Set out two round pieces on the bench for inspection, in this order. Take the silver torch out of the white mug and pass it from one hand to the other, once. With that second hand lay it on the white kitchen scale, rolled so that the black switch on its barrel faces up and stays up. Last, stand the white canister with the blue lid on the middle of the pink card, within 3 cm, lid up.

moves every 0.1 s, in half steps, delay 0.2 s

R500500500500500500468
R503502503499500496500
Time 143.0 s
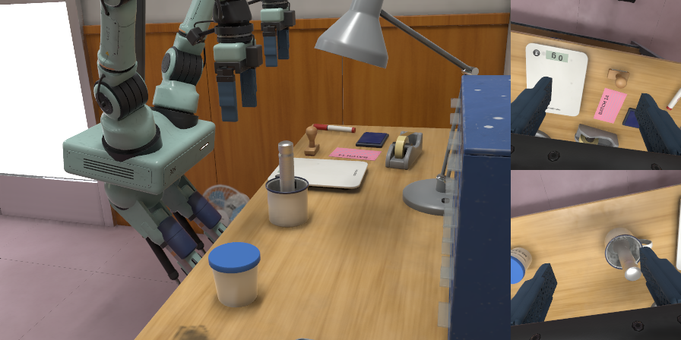C521 R490566500500600500532500595094e431504545 L512560596500600500532500595094e476499662

R510506507497500491500
R521514513494500483500
R531522520490500473500
R538526524489502466500
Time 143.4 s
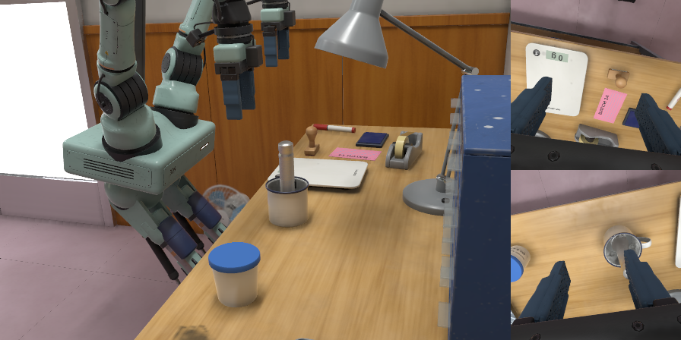C521 R492567500505600498532500595062e430503546 L512560596500600500532500595094e476499662

R544526527488502462500
R544526527488500462500
R545524529488500462500
R538520524489500466500
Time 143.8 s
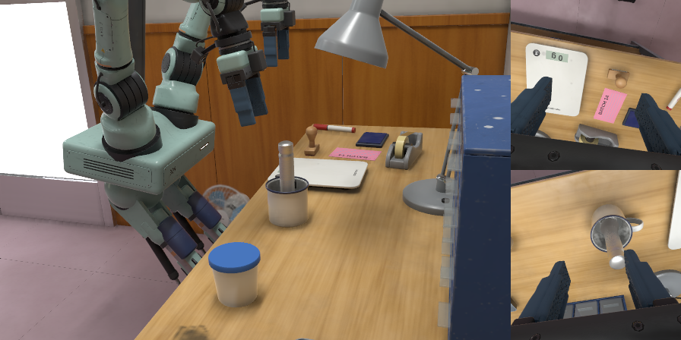C521 R499572505526596491533500594062e424499551 L512560596500600500532500595094e476499662

R531514520490502473500
R518508513494500483500
R508504506497500491500
hold
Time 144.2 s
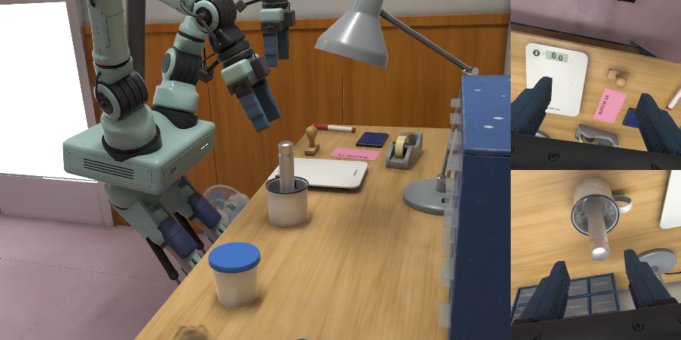C521 R505575508541590485533500594062e420498554 L512560596500600500532500595094e476499662

hold
R500500500
hold
R504510499
R513526496
R523548492
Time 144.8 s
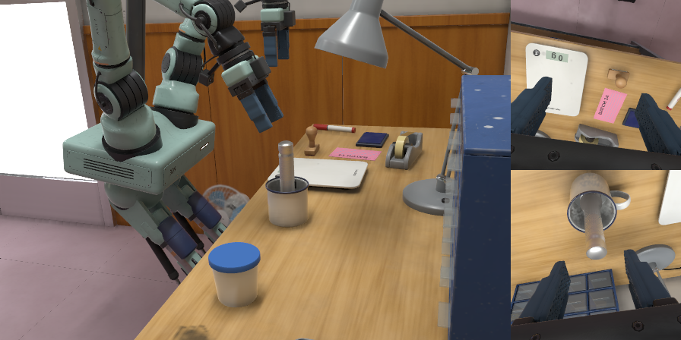C521 R505575509543589485533500594062e420498554 L512560596500600500532500595094e476499662

R531566489
R533570487
R528562489
R518542493
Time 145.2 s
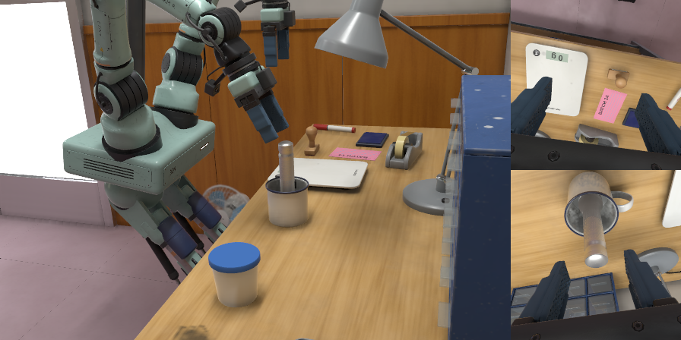C521 R509584507542589485533500594062e426501549 L512560596500600500532500595094e476499662

R509522497
R503508500
R500502500500500500460
R500500500500500500460
